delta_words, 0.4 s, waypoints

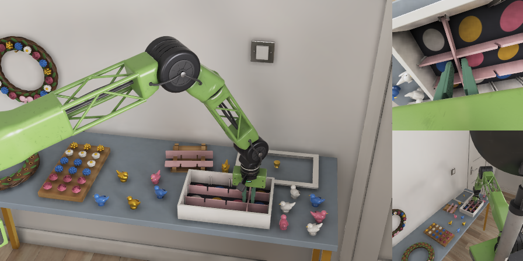R 162 1306 1478, 0 100 0, -98 0 18, 18. Base. Camera 1339, -1 56 83, 100 2 0

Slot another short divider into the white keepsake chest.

R left 14 up 51 away 18 cw 5 open 6 B500500500
